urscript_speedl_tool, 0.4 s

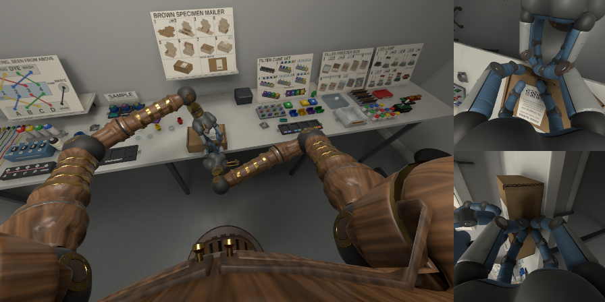R -79 730 499, -19 39 90, -64 65 -41, 16, tips 0 -17 179, 18 0 179, 0 18 178, -18 0 179. L -66 666 525, 39 91 -16, -40 1 -92, 34, tips 0 27 179, 26 0 179, 0 -27 179, -32 3 181. Base. Head -8 56. Camera 769, 0 83 56, 100 0 0

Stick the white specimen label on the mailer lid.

speedl(in_tool([0.000, 0.000, 0.000, 0.00, 0.00, 0.00]), a=5) # right
rq_move(227) # right
set_thumb([0.000, 0.000, 0.000]) # right
set_index([0.000, 0.000, 0.000]) # right
set_middle([0.000, 0.000, 0.000]) # right
set_ring([0.000, 0.000, 0.000]) # right
speedl(in_tool([0.012, -0.004, -0.032, 0.00, 0.00, 0.00]), a=5) # left
rq_move(210) # left
set_thumb([0.000, 0.000, 0.000]) # left
set_index([0.000, 0.000, 0.000]) # left
set_middle([0.000, 0.000, 0.000]) # left
set_ring([0.012, -0.008, -0.004]) # left
set_base([0.000, 0.000, 0.000])
set_head([0.00, 0.00])
